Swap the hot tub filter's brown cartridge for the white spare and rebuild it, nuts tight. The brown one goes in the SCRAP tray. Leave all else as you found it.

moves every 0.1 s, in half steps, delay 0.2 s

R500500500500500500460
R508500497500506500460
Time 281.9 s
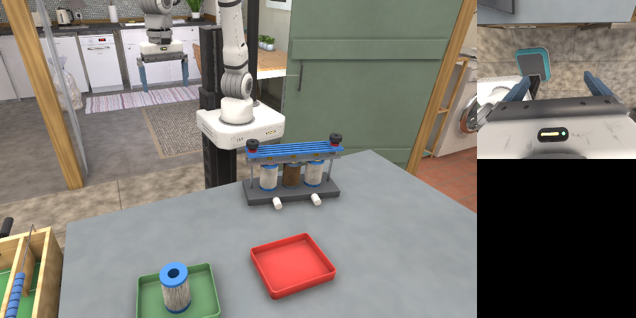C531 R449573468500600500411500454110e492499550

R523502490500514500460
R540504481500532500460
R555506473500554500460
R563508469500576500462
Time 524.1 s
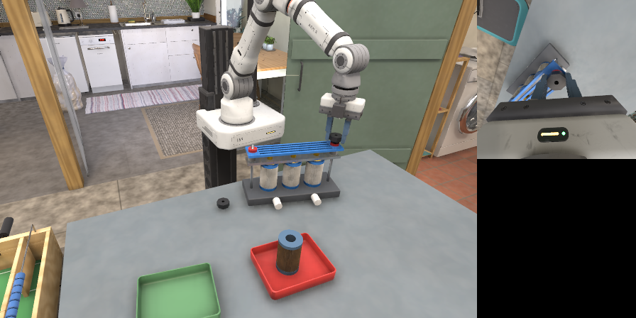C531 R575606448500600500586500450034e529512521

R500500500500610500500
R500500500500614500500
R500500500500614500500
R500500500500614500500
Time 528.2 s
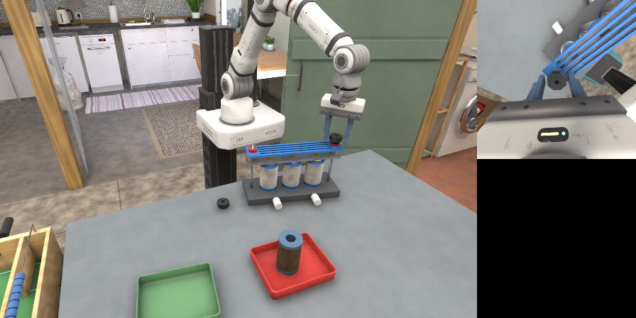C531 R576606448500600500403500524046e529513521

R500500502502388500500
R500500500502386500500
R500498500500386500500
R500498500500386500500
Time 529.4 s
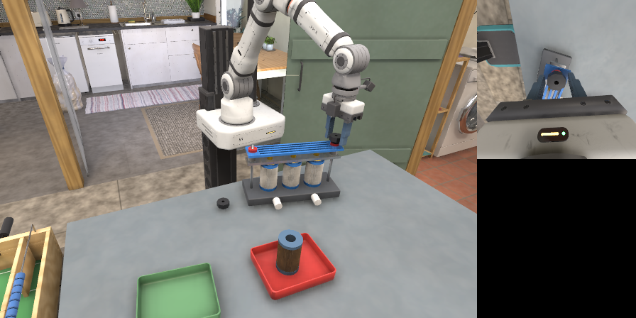C531 R575606448500600500568500427046e529513521

R500500502500478500460
R500498500500498500463
R500498500500500500500
hold
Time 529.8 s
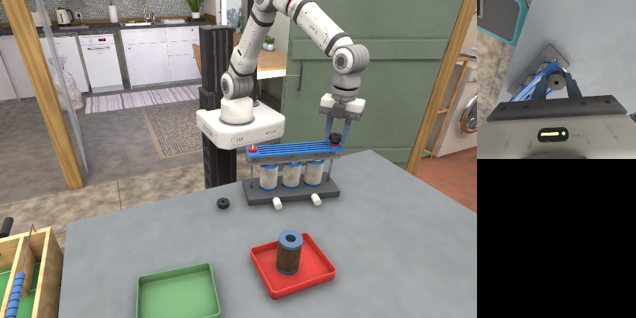C531 R575606448500600500587500450034e529513521

R500498500500508500500
R500498500500546500500
R500498500500588500500
R500500500500606500500
R500500500500610500500
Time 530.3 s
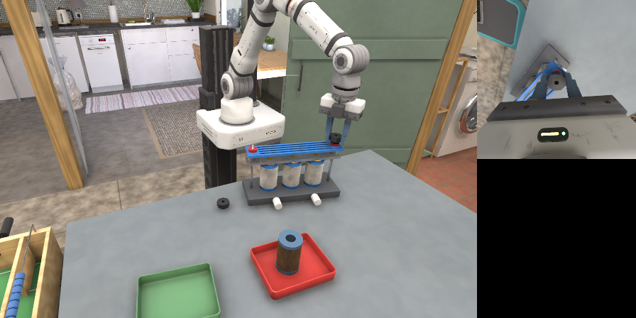C531 R575606448500600500572500431034e529513521

R500498500498610500500
R500498500498610500500
R500498500498610500500
R500498500498610500500
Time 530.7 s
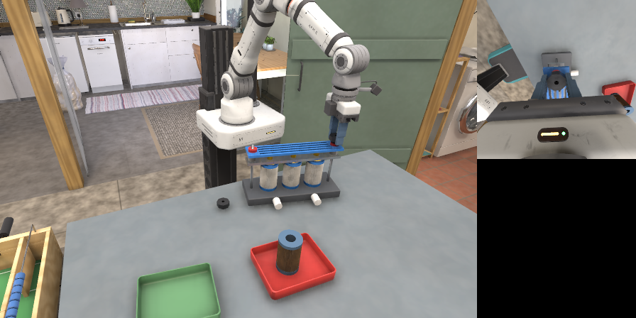C531 R575606448500600500499500400034e529513521

R500498500498610502500
R500498500498610502500
R500498500498610502500
R500498502498610502500
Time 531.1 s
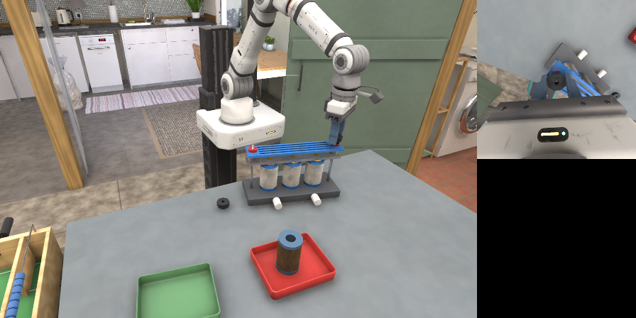C531 R575606448500600500425501433034e529513521

R500498502500610502500
R500500502500610502500
R500500502500610502500
R502500502500612502500
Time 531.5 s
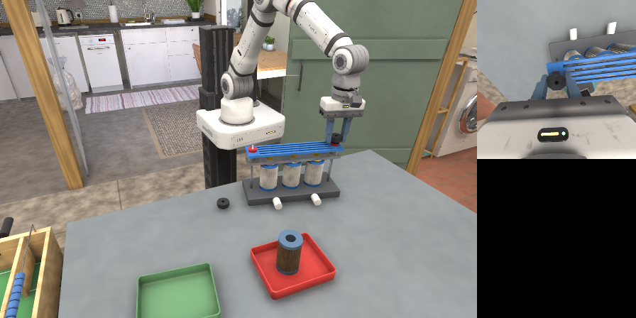C531 R575606448501600500400501510034e529513521

R502498502500612502500
R502498502500610502500
R502498500500610502500
R502498500500610502500
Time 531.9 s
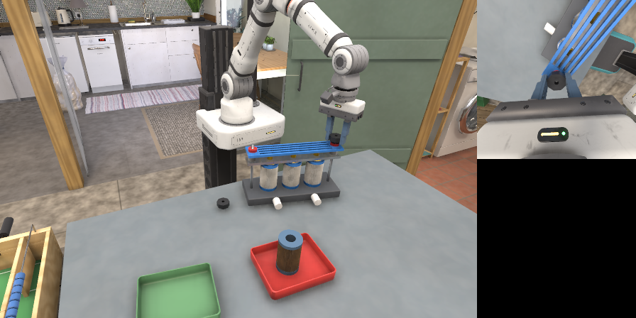C531 R575607448501600500441500580034e529513521

R502498500500610502500
R502498500500610502500
R502498500500610500500
R502500500500602500500
